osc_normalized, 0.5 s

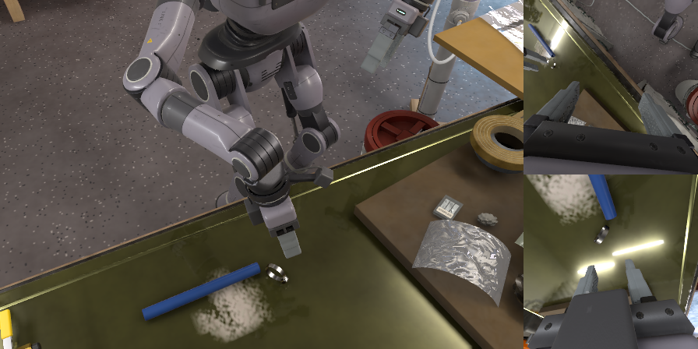R 553 -452 97, 22 14 -97, -88 46 -13, 46. L 433 -91 232, -7 -47 -88, -28 85 -44, 94. Camera 853 -781 783, -49 44 -76, 67 74 0

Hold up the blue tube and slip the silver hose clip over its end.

[-0.052, -0.077, -0.035, 0.291, -0.232, -0.396, 0.02, 0.000, 0.000, 0.000, 0.000, 0.000, 0.000, -1.00]
